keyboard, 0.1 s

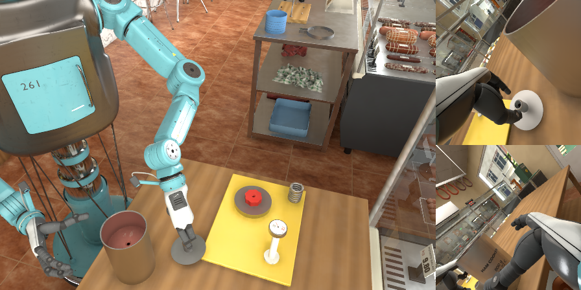R -324 681 422, 100 3 2, 2 0 -100, 96, tips 15 -23 117, 21 116 117, 4 117 118. L -79 732 468, 11 99 -4, -41 8 91, 28, tips 15 -18 124, 15 -76 125, 6 -44 74. Base. Camera 799, 0 67 75, 100 -1 0

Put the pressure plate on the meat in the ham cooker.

L> f8 x1
